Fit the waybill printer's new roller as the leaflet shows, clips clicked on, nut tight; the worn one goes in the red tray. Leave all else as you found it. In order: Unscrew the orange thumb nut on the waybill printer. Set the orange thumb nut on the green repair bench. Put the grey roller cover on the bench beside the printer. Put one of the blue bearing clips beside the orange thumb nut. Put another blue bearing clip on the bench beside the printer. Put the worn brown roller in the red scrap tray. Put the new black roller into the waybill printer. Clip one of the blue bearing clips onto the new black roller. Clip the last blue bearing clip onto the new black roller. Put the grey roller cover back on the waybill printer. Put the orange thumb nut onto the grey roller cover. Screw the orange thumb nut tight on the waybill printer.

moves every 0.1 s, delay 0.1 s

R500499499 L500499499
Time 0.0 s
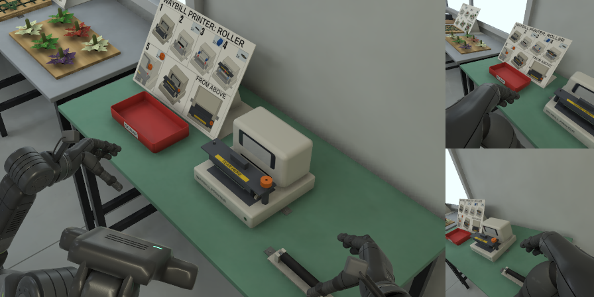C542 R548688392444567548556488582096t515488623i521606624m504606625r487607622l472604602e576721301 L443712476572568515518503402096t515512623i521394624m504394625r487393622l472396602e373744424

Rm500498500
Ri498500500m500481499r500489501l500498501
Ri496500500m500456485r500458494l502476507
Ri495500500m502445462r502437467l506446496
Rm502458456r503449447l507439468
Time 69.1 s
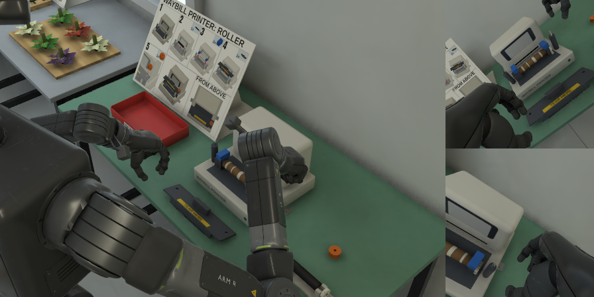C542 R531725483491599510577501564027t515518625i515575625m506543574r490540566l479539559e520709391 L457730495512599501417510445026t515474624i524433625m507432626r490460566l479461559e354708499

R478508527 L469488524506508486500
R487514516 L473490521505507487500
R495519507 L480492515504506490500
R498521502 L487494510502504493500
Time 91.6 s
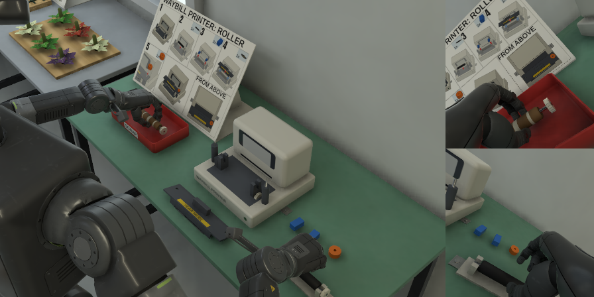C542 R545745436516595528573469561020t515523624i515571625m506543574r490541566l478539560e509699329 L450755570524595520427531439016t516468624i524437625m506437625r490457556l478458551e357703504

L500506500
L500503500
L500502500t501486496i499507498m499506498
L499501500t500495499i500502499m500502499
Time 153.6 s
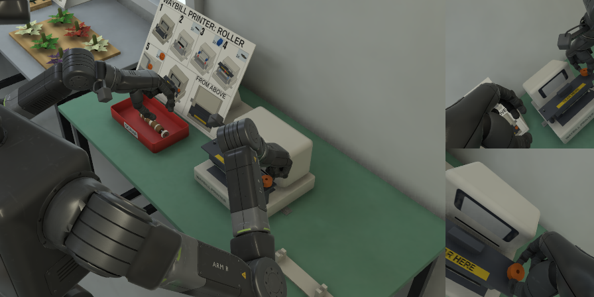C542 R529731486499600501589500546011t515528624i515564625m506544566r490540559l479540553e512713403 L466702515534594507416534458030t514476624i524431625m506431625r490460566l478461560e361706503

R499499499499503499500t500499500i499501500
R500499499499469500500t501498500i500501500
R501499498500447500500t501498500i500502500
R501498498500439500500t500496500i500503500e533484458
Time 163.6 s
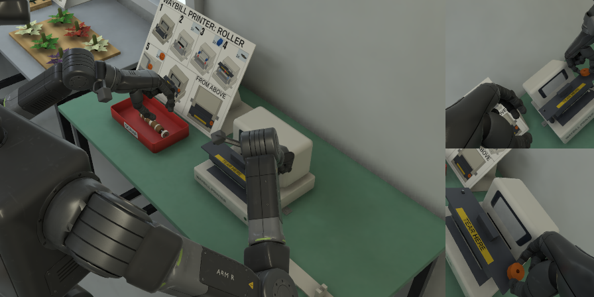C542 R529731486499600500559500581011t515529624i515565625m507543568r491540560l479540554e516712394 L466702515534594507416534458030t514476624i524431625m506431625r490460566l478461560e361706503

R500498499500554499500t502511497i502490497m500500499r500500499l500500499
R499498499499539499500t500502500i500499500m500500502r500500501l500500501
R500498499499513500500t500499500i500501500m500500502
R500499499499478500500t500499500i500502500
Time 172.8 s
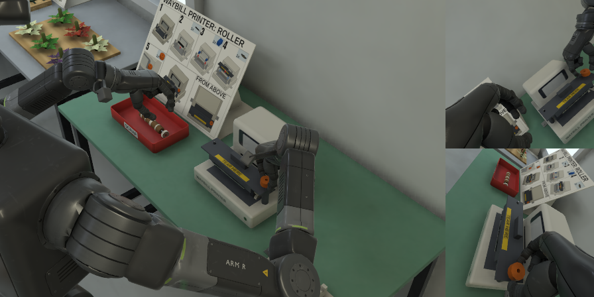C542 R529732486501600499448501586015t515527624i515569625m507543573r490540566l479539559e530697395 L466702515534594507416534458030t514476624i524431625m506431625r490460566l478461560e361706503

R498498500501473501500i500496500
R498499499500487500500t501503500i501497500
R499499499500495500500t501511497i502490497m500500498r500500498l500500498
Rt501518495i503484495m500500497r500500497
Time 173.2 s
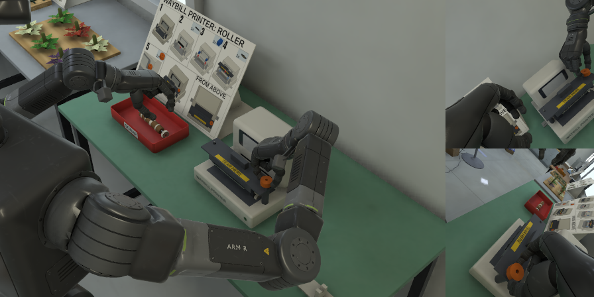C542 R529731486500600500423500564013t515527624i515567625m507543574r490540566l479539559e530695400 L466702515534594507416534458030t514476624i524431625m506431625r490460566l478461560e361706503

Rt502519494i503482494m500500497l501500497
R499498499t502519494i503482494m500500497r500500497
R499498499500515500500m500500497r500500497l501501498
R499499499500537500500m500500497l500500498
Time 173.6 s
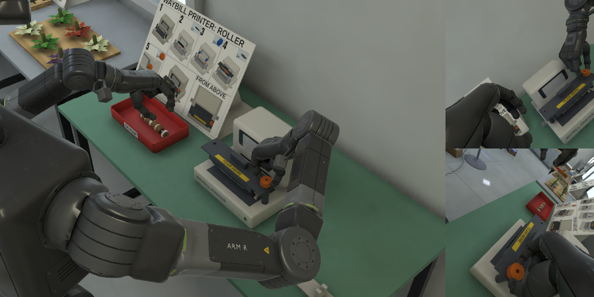C542 R529731486500600500423500564011t515529624i516566625m507543570r490540562l479539556e530695399 L466702515534594507416534458030t514476624i524431625m506431625r490460566l478461560e361706503

R499499499500553500500t502516496i501485496m500500497r500500497l500500498
R499498499500558500500t503509498i500491498m500500497l500500498e488523472
R499499499500559500500t504512497i501488497m500500497r500501497l500501498e480528485
R499499500500560500500t504514496i502485496m500500497l500501498
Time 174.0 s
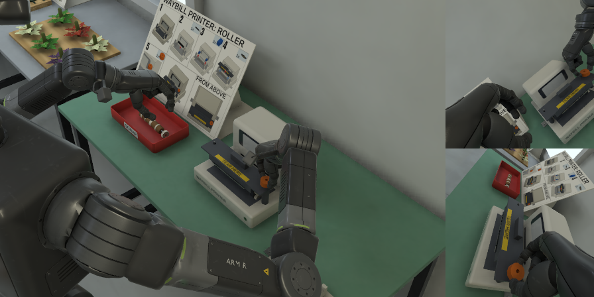C542 R529731486500600500483500599011t514529624i515567625m507543566r491540559l479540554e526704388 L466702515534594507416534458030t514476624i524431625m506431625r490460566l478461560e361706503

R500499500500561499500t504516495i502483495m500501498r499501498
R500499500500561499500t504518494i502482494r499501498l500501499
R500499500500562499500m500501499l500501499
R500499500500562500500t503519494r500501499
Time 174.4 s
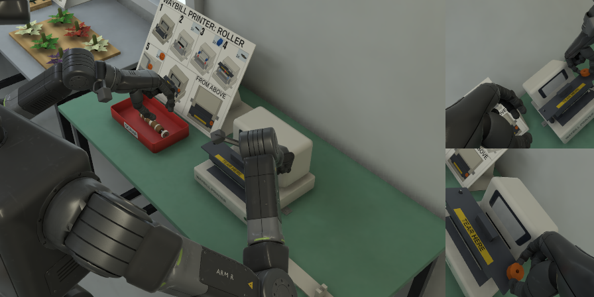C542 R529731486500600500561500579011t515529624i515566625m507544563r490541557l478541552e516712394 L465702515534594507416534458030t514476624i524431625m506431625r490460566l478461560e361706503

R500499500499553500500t501510498i501491498
R500498499499538499500t501500500i500501500r500500501l500499501
R500498499498509499500t501499500m500500501
R500499499499474500500t502499500i500502500
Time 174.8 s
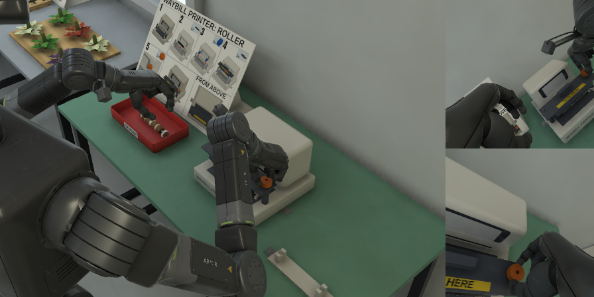C542 R529731486500600501596500528013t513527624i515566625m507545563r490542557l478541552e508715406 L465702515534594507416534458030t514476624i524431625m506431625r490460566l478461560e361706503

R500500498499450500500t501499500i500502500
R500500497500441500500t501498500i500503500
R500499498500439500500t500497499i500504500
R500499499500438501500t500496500i500503500m500499501r500499501l501500501
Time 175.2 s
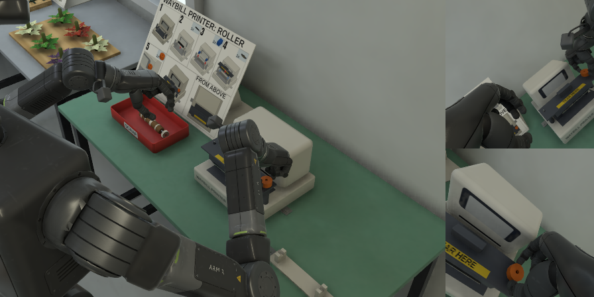C542 R529732486500600499559500581017t515525624i515569625m507545564r490542557l478541552e518711392 L466702515534594507416534458030t514476624i524431625m506431625r490460566l478461560e361706503

R499498500501440501500m500499505r500500503l501499504
R499498500501441501500m500499507r500499504
R500498499501441501500t500505500i500497500m499500509r500499507l500499506
R500499499501440501500r500499506
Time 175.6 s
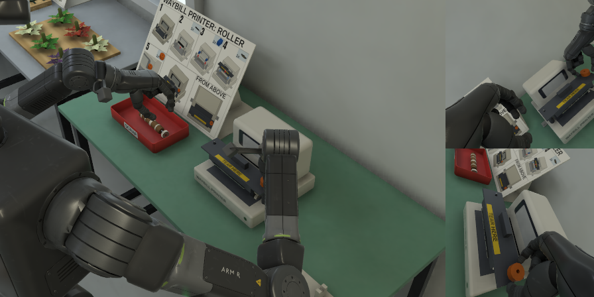C542 R529731486501600499481501598021t515522624i515572625m507543570r490541561l479540556e527702390 L466702515534594507416534458030t514476624i524431625m506431625r490460566l478461560e361706503

R500498500501446501500t500505500i500497500
R499498501501460501500t500504500i500497500m500500501
R499498500500488501500t500501500i500498500
R498499498500522501500t500509498i501491498m500500498r500500498l501500499
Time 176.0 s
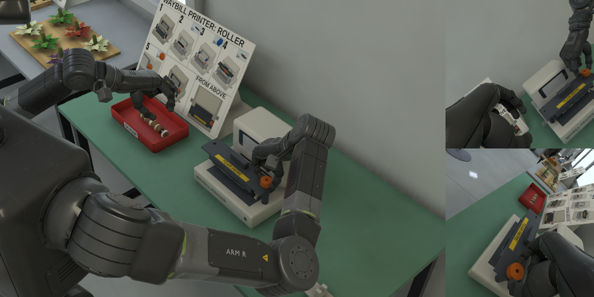C542 R529732486500600500426500568014t515527624i515569625m506543574r490540566l478539559e529696399 L466702515534594507416534458030t514476624i524431625m506431625r490460566l478461560e361706503

R499499498500548500500t501516495i502485496m500500497r500500497l501500497
R499499498500558500500t502514496i502487497m500500497
R498498499500559500500t505516496i502485496m500500497r500500497l501500497e490519478
R498498500501558500500t507517495i502483495m500500497r500500497l501500498
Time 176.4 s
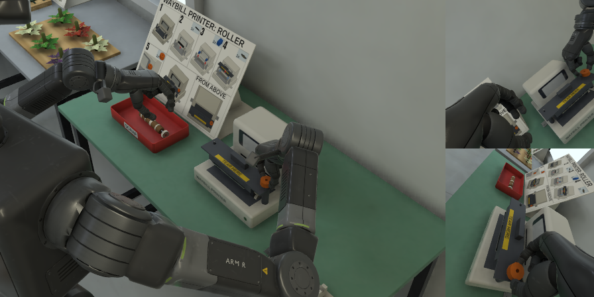C542 R529732486500600499478501598011t511530623i516567625m506543571r490540563l479539557e527702388 L466702515534594507416534458030t514476624i524431625m506431625r490460566l478461560e361706503

R498498500501559500500m500500497l500500498
R499498500500560499500t510517495m500500497r500500497l500500498
R500498500500561499500m500500497l500500498
R500498500500562499500
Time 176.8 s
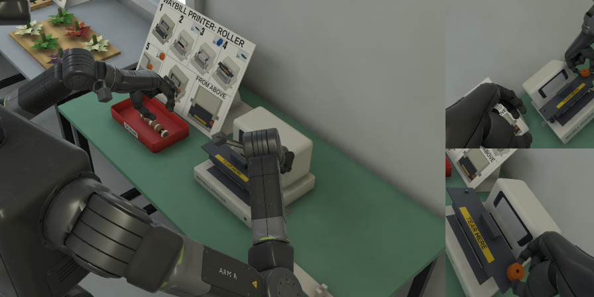C542 R529732486499600500555501583009t510530623i517566625m506543567r490540560l479539554e518711393 L466702515534594507416534458030t514476624i524431625m506431625r490460566l478461560e361706503

R500498499500556499500t508511497i501490497r500500499
R499498499500538499500t503503500i500498500m500500501r500500501l500500501
R499498499499519499500t503499500i499501500
R498498500500509500500t503498500i500502500
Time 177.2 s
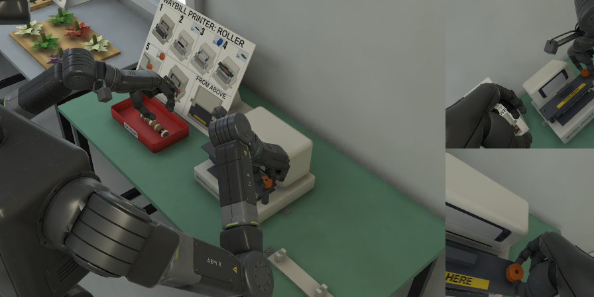C542 R529732486500600500594500535009t507530623i517566625m506543566r490540559l479539554e510714404 L466702515534594507416534458030t514476624i524431625m506431625r490460566l478461560e362706503

R499498500500508500500t503497500i500503500
R499499500500507500500t502497500i500503500
R500499500499499500500t502496500i500503500
R500499500500476500500i500501500
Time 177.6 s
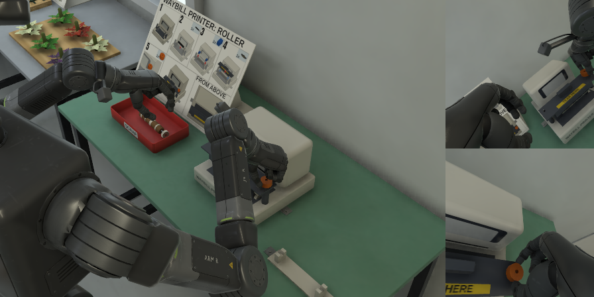C542 R529731486500600500597500526015t509526623i517569625m506543567r490540560l479540554e509714406 L465702515534594507416534458030t514476624i524431625m506431625r490460566l478461560e361706503

R501499499500454500500t502496501m500500503r500500502l500500502
R500499497500442500500t503497501i499501500m500500505l500500503
R500499497501439500500t504498501m500500505r500500502l500500504e532482459
R500498499501438500500i499502501m500500504r500500502l501499502
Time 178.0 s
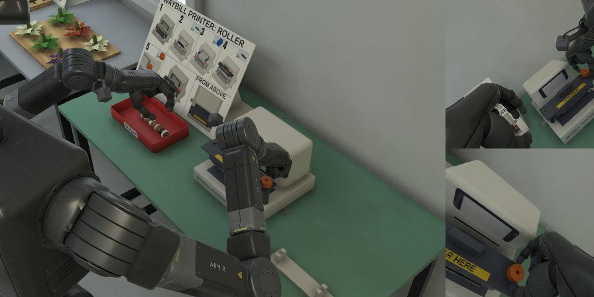C542 R528732486500600499564501577020t512522624i516570625m506543570r490540562l478539556e519710392 L465702515534594507416534458030t514476624i524431625m506431625r490460566l478461560e361706503

R500498499501439501500m500500503r500500502l500500502
R500498500501440501500i499501500r500500502
R500498500501442501500r500500502l500500501
R500498500501441501500
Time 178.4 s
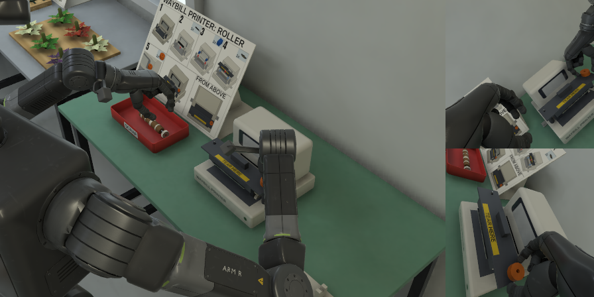C542 R529732486501600499487501599021t514522624i515572625m506543574r490539564l478539559e528700389 L466702515534594507416534458030t514476624i524431625m506431625r490460566l478461560e361706503

R500498499501444501500t501499500r500501501
R499497500502457501500
R499498500501472501500
R499499499500486501500
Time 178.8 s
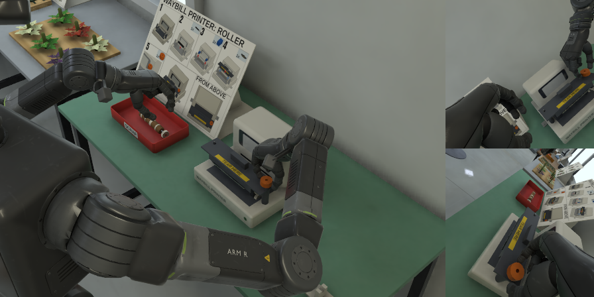C542 R529731486500600500428500569022t515521624i515572625m506543574r490540565l478539559e530695399 L466702515534594507416534458030t514476624i524431625m506431625r490460566l478461560e361706503

hold
R499498499
hold
hold
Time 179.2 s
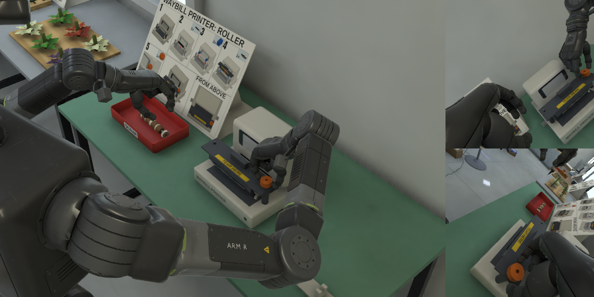C542 R529731486500600500423500563022t515521624i515572625m506543574r490540566l478539559e530694401 L466702515534594507416534458030t514476624i524431625m506431625r490460566l478461560e361706503

R499499500500501499500t500505500i500495500
R499499499500502499500t500511500i500490500
R499500499500503500500t500509499i501492499m500500499
R499499499500503500500t500499500i500499500m500501500
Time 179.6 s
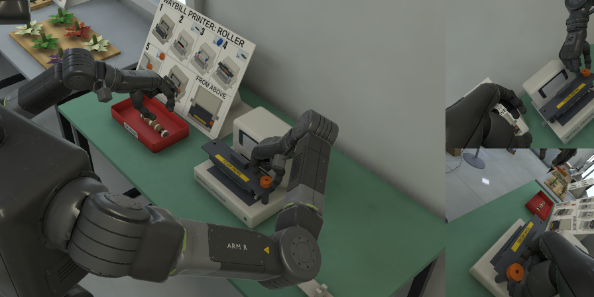C542 R529731486500600500424500565012t515528624i515567625m506543574r490540566l478539559e530695400 L466702515534594507416534458030t514476624i524431625m506431625r490460566l478461560e361706503

R500499499500503500500t501507498i501491498
R500499499500504500500t502523493i503477492m500500498r500500498l501501498
R500499499500512500500t504535485i506465484m500500497r500500497
R500499499500521500500t505536484i507464482m500500497l501500497
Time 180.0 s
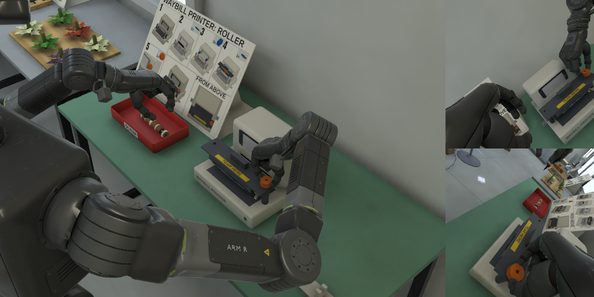C542 R529731486500600500430500571010t514529624i515565625m506544572r490540564l479540558e530695398 L466702515534594507416534458030t514476624i524431625m506431625r490460566l478461560e361706503

R500499499500527500500t506536484m500500497r500500497l500500498
R500499500501528500500i506464482m500500497r500500497l500500498
R501499500501528499500t511536484m500500497l500500498
R502498500500527499500m500500497r500500497l500501498
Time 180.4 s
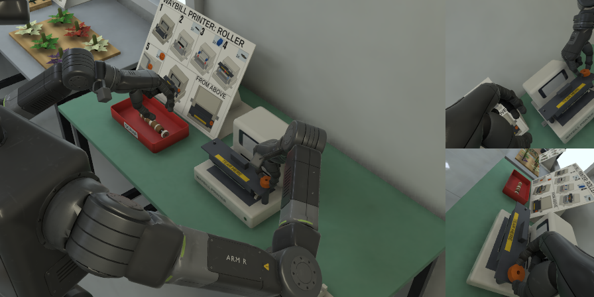C542 R528731486500600500460500592009t506529623i517563625m506544568r491540561l479540555e529699391 L465702515534594507416534458030t514476624i524431625m506431625r490460566l478461560e361706503

R502498500500521500500t516536484i504466483m500500497l500501498
R500499500500498500500t519535484i504468484m500500497r499501497l500501498
hold
Rt522535484m500501498l500501498
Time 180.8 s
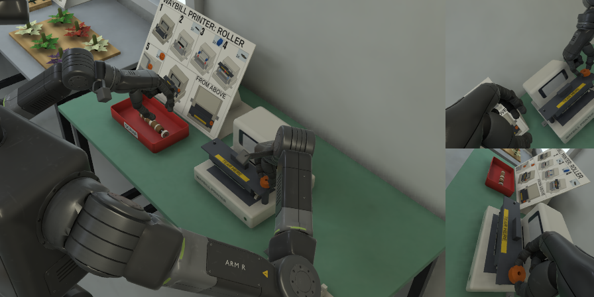C542 R528732486500600500466500594009t505529623i518562625m506544565r490541558l478541553e529699390 L465702515534594507416534458030t514476624i524431625m506431625r490460566l478461560e361706503

hold
R501499499t522537484i504469485m500501498r500501499
Rt518532488i503473488
R501499499500500500500t509514497i501488496m500499500
R500499499500499500500t499500500i501500500m500500501r500499501
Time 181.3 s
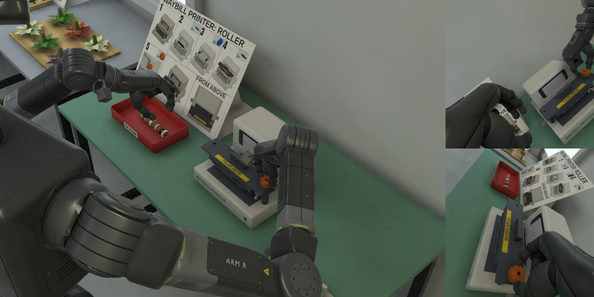C542 R528731486500600500465500594011t505528623i518563625m506545563r490542556l478542551e529699390 L465702515534594507416534458030t514476624i524431625m506431625r490460566l478461560e361706503

R501499499500496500500t500499500i500501500m500500501
R500499499500494500500t500498500i499501500
R500498499500495499500t501498500i499502500
R500498500500496499500t501495500i500504500m500500501l500500501
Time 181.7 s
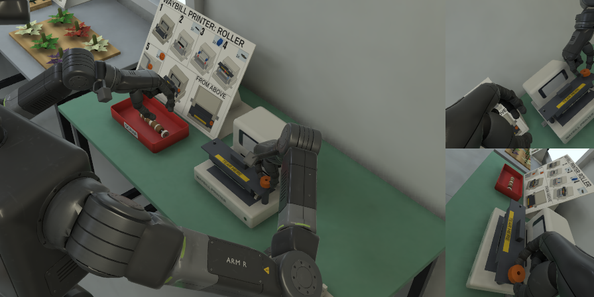C542 R528731486500600500459500591014t505526623i518566625m506545564r490541557l478542551e530698391 L466702515534594507416534458030t514476624i524431625m506431625r490460566l478461560e361706503

Rt505490501i499512500m500499505r500500503l500499501
R499498499t507491501i498514500m500500506l501498505
R499498499t508495501i498508500m500500506l500499503
R499497499i498501500m500500505r500500505l500499502
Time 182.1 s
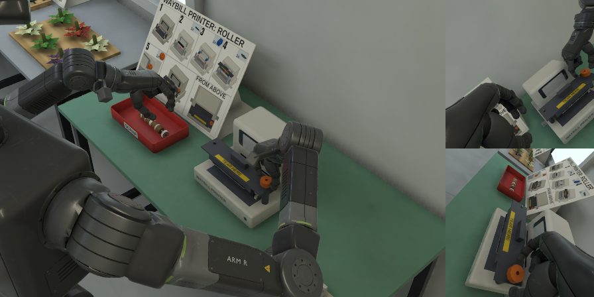C542 R528731486500600500457500591030t512517624i516579625m506544570r490541560l478540555e530698391 L466702515534594507416534458030t514476624i524431625m506431625r490460566l478461560e361706503

R499492499t503500500m500499504l500500502
R499486499m500499503r500500504
R500480498501500500500t501500500i500499500r500500502
R500476497501502500500r500500502l500500502
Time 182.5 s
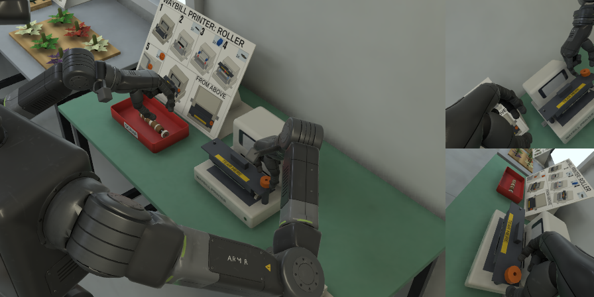C542 R528727486500600500457500591028t514517624i515577625m506543574r490540565l478540557e531697391 L466702515534594507416534458030t514476624i524431625m506431625r490460566l478461560e361706503

R502475493503505500500
R504476489504508500500
R507478483506512499500l501500501
R509479480508515499500
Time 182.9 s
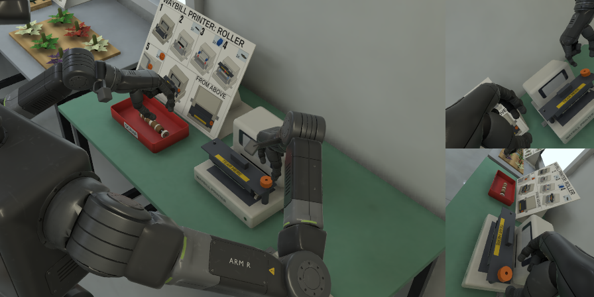C542 R530717482501600505467495594028t515517624i515576625m506543574r490540566l478540559e533695385 L466702515534594507416534458030t514476624i524431625m506431625r490460566l478461560e361706503

R510480477509517498500
R510480477510517498500l500499501
R510480477510517498500
R510481477510517499500
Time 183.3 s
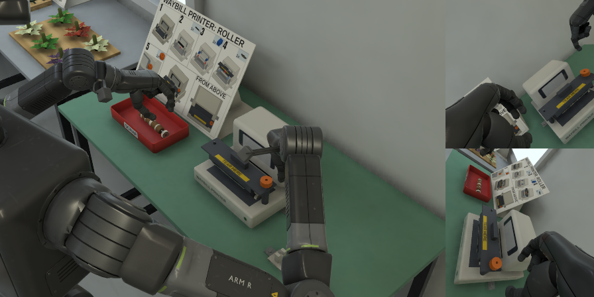C542 R535710474506598518490483598028t515517624i515576625m506543574r490540566l479539560e533694370 L466702515534594507416534458030t514476624i524431625m506431625r490460566l478461560e361706503

R510481477509518499500
R509483479508516499500
R507486484506512499500
R504490490505509499500
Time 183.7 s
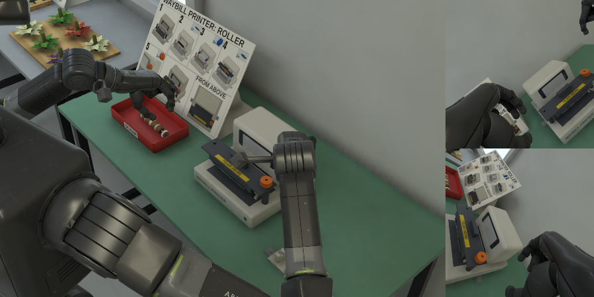C542 R539703466512595527511471595028t515517624i515576625m506543574r490540566l479539560e532691357 L466702515534594507416534458030t514476624i524431625m506431625r490460566l478461560e361706503

R502494495
hold
hold
hold
hold
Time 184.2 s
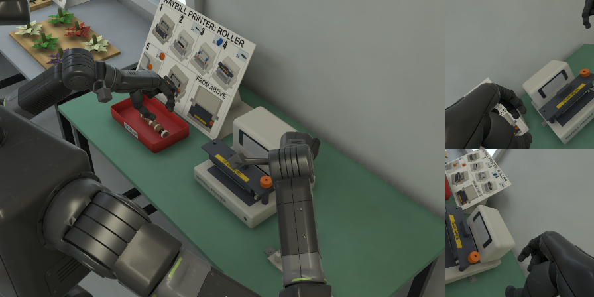C542 R540702465514595529515469594028t515517624i515576625m506543574r490540566l479539560e532691355 L466702515534594507416534458030t514476624i524431625m506431625r490460566l478461560e361706503

hold
R499500500
hold
hold
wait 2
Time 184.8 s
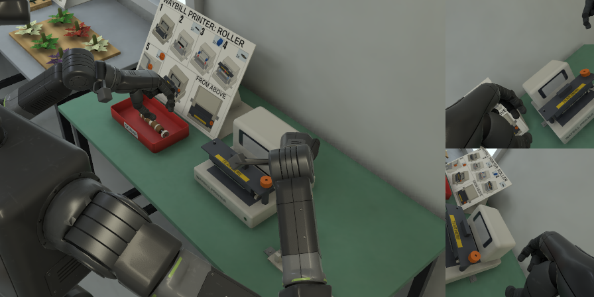C542 R540702465514595529515469594028t515517624i515576625m506543574r490540566l479539560e532691355 L466702515534594507416534458030t514476624i524431625m506431625r490460566l478461560e361706503

hold
hold
hold
hold
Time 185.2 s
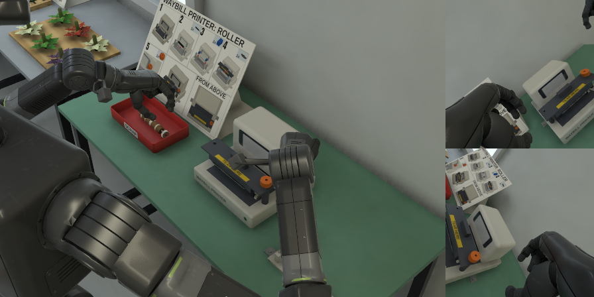C542 R540702465514595529515469594028t515517624i515576625m506543574r490540566l479539560e532691355 L466702515534594507416534458030t514476624i524431625m506431625r490460566l478461560e361706503

hold
hold
hold
hold
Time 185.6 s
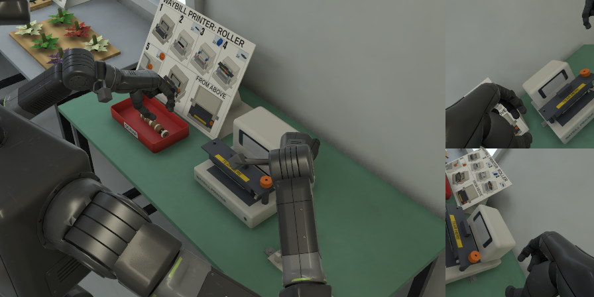C542 R540702465514595529515469594028t515517624i515576625m506543574r490540566l479539560e532691355 L466702515534594507416534458030t514476624i524431625m506431625r490460566l478461560e361706503

done
